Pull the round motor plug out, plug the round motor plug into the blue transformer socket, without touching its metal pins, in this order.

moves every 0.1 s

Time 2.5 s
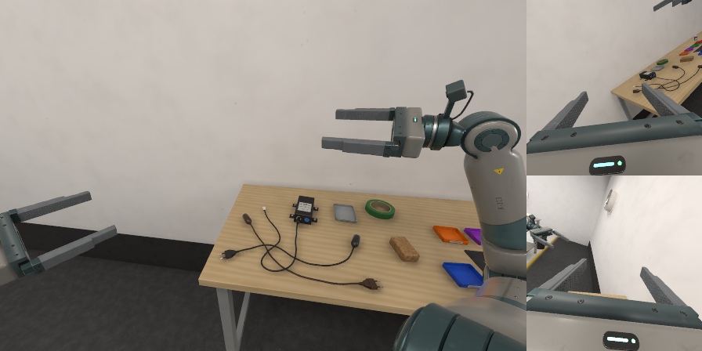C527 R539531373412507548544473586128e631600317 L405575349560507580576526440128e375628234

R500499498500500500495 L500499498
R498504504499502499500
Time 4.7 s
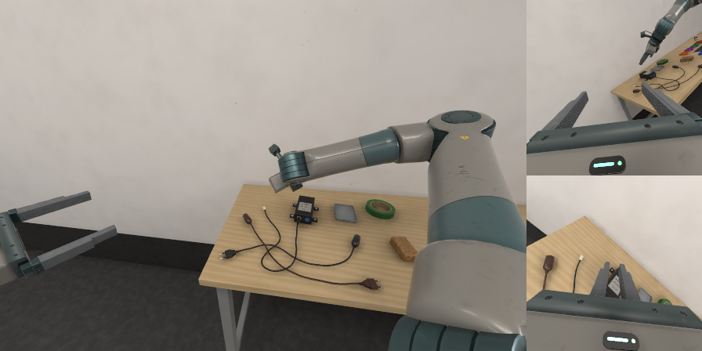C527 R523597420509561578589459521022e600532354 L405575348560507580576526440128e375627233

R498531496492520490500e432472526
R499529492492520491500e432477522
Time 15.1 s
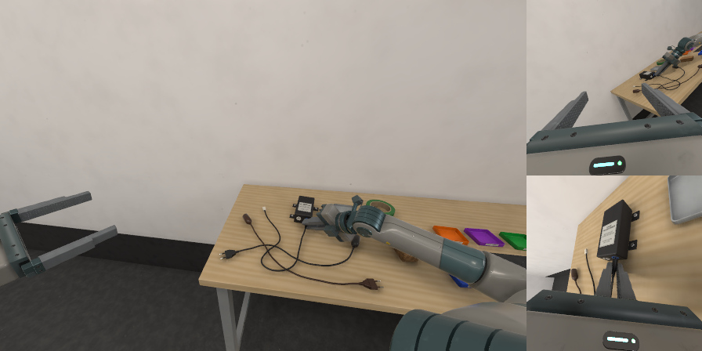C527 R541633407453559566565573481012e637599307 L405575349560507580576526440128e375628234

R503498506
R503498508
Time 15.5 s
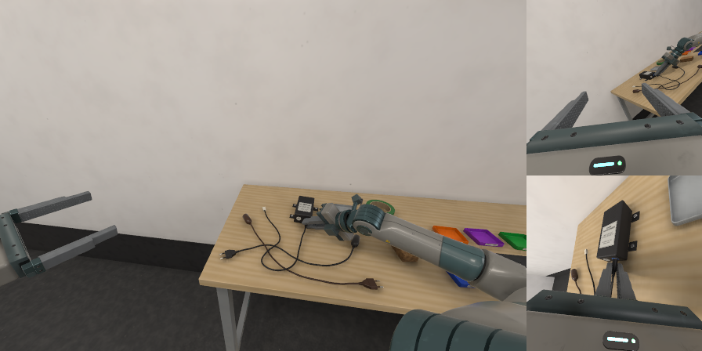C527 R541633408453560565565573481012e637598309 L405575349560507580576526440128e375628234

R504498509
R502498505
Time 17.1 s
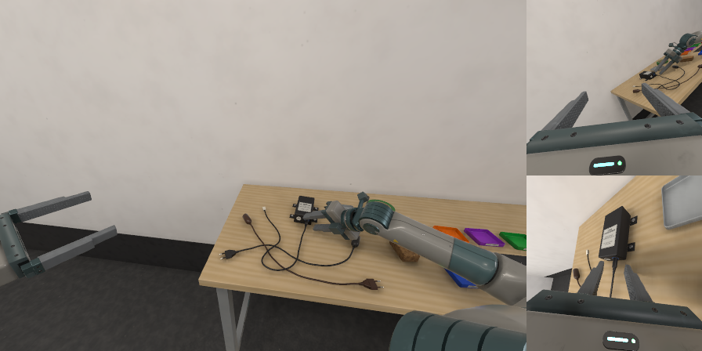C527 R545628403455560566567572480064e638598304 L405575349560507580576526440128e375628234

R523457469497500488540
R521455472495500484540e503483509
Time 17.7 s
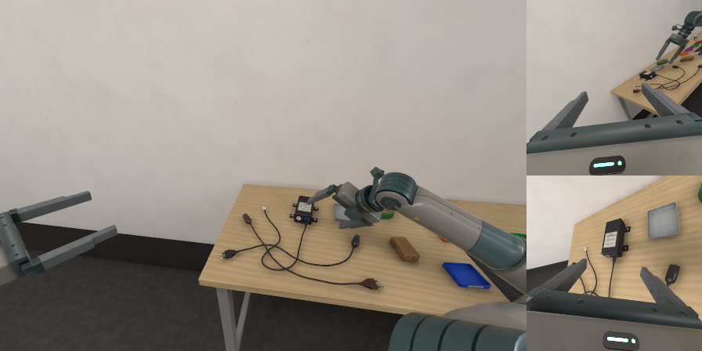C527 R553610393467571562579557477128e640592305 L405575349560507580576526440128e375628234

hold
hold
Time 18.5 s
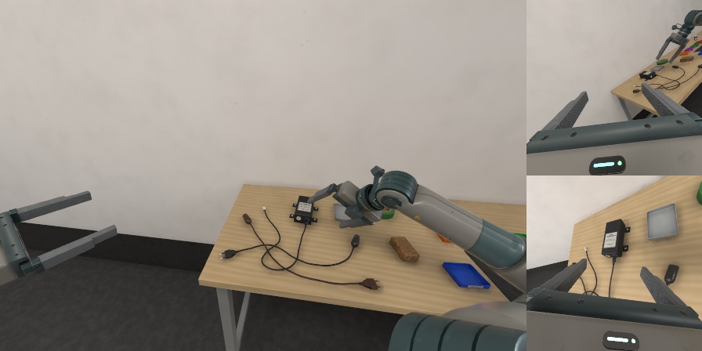C527 R553610393467571562579556477128e640591306 L405575349560507580576526440128e375628234

hold
hold
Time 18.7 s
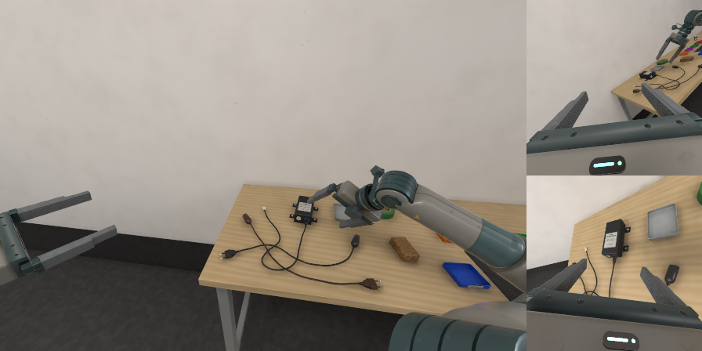C527 R553609393467571562579556477128e640591306 L405575349560507580576526440128e375628234

hold
hold
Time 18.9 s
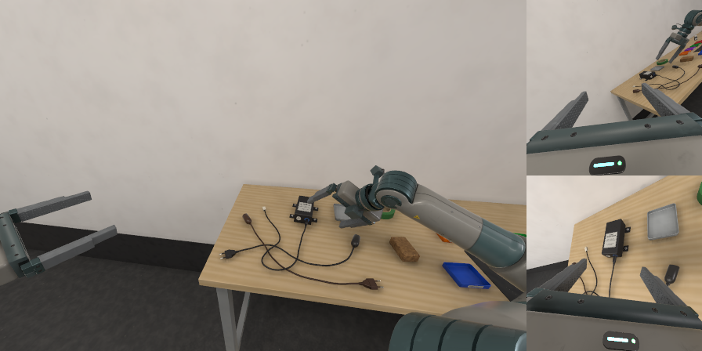C527 R553609393467571562579556477128e640591306 L405575349560507580576526440128e374628234

hold
hold
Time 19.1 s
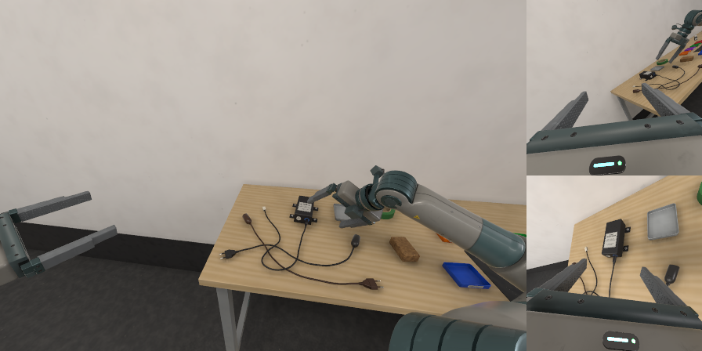C527 R553609393467571562579556477128e640591306 L405575349560507580576526440128e374628234

hold
hold
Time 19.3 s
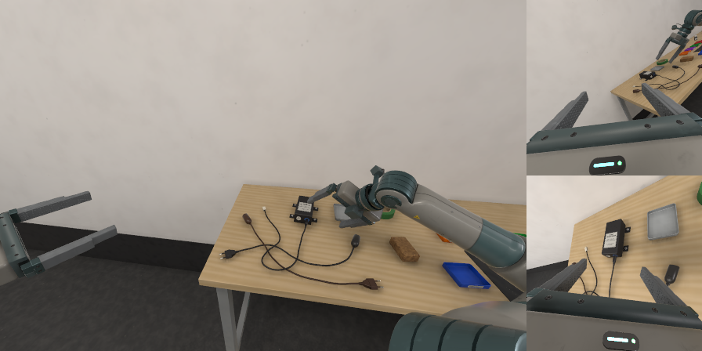C527 R553609393467571562579556477128e640591306 L405575349560507580576526440128e375628234

done
